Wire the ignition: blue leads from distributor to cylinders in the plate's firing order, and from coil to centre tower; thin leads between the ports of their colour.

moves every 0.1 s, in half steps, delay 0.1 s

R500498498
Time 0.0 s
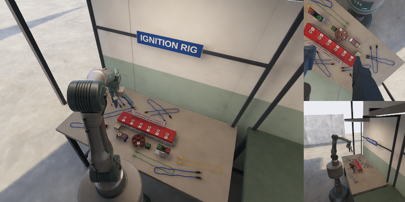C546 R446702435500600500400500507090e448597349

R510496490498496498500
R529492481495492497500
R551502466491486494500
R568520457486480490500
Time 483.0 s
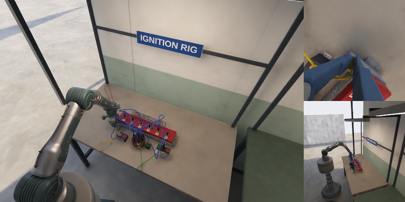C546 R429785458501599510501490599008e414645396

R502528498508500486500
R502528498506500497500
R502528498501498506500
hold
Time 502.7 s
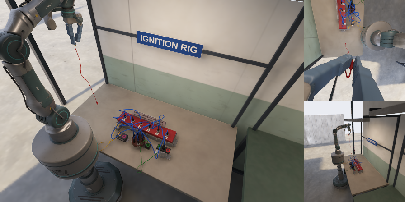C546 R391613473492599491432488427008e364579396

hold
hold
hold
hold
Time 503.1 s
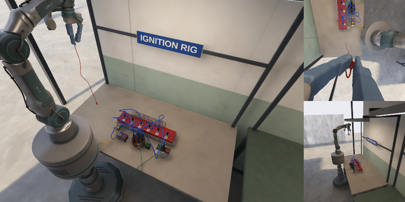C546 R391613473492599491432488427008e364579396

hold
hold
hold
B496499500
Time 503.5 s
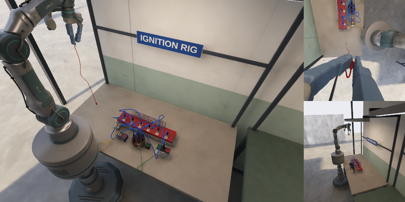C546 R391613473492599491432488427008e364579396

B488497500
B477494500
B467492500
B458490500
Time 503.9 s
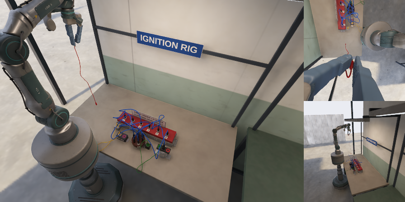C546 R392613470492599491432488427008e365579391

B450488500
B443485500
B438484500
B434483500
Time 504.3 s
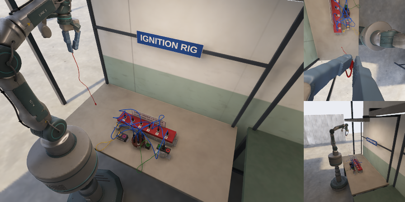C546 R395613449492599491432488427008e368579371

B431483500
B430483499
B430483499
B431483500
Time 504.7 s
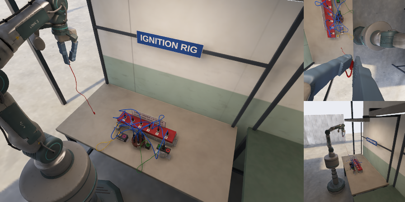C546 R401613420492599491432488427008e373579343

B434483500
R500498498 B439484500
B445486500
B451488500
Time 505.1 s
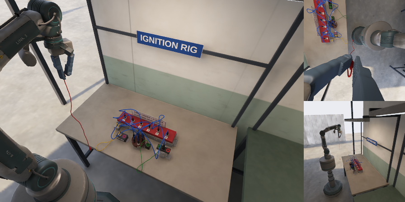C546 R406613392492599491432488427008e378579315

B459490500
B468492500
B477494500
B487496500
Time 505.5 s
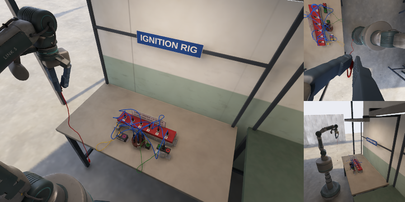C546 R409613374492599492432488427008e381579297

B495497500
B498494500
B497486500
B494477500
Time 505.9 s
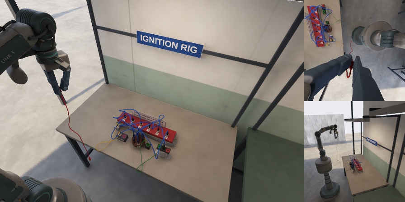C546 R410613371492599491432488428008e383579293

B492468500
B489460500
B487453500
B486447500
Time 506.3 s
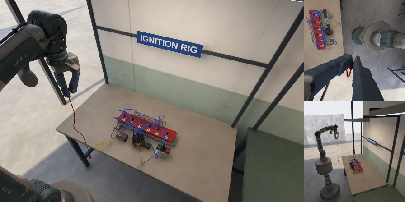C546 R422613367492599491432488428008e394579289

B485442500
B483437501
B482433501
B481430500
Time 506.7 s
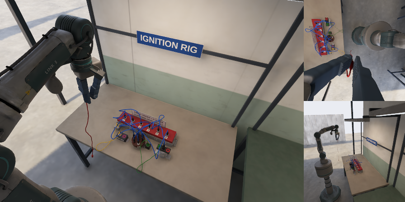C546 R445613359492599491432488427008e417579281

B481428500
B480428500
B481429500
B481430500
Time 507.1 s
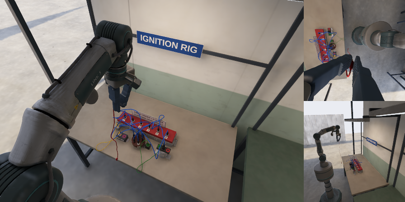C546 R474613349492599491432488427008e446579271

B482432500
B482436501
B484441501
B486446500
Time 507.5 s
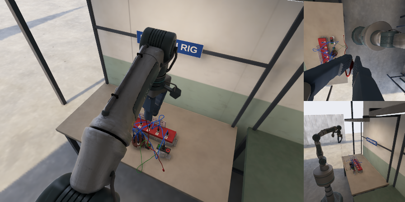C546 R502613339492599491432488427008e474579262

B487452500
B489459500
B491466500
B493474500
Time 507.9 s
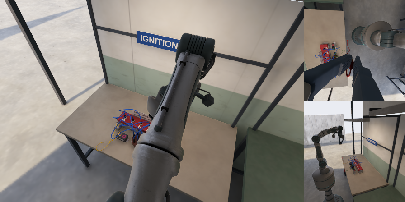C546 R522613332492599491432488427008e494579255

B495483500
B498492500
hold
hold
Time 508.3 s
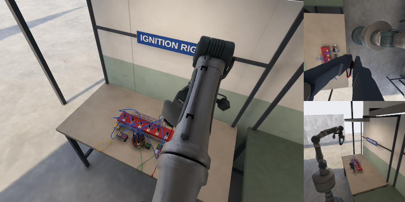C546 R529613329491599491432488427008e501579252

hold
hold
hold
hold
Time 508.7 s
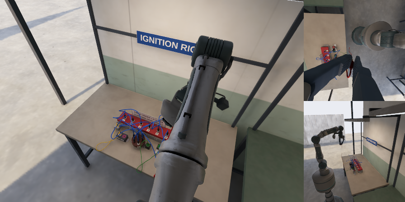C546 R529613330492599491432488427008e501579252

hold
hold
hold
hold
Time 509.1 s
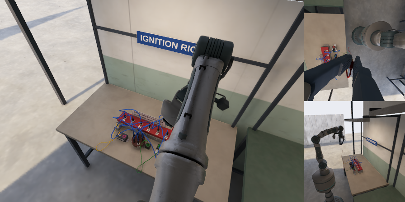C546 R529613329492599491432488427008e501579252

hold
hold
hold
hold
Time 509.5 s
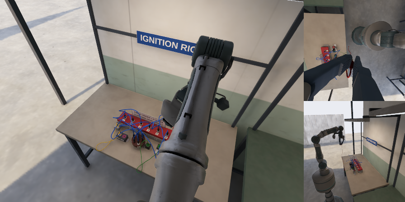C546 R529613329492599491432488427008e501579252

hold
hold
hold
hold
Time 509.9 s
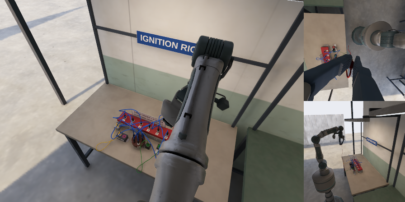C546 R529613329492599491432488427008e501579252

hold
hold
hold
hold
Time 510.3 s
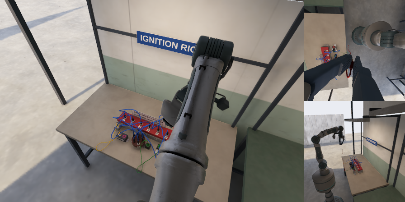C546 R529613329492599491432488427008e501579252

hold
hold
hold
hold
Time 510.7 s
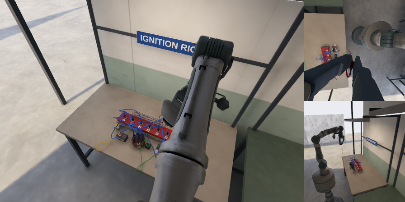C546 R529613329492599491432488427008e501579252

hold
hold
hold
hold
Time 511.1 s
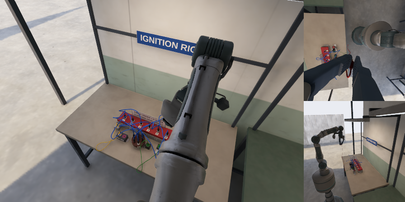C546 R529613329492599491432488427008e501579252

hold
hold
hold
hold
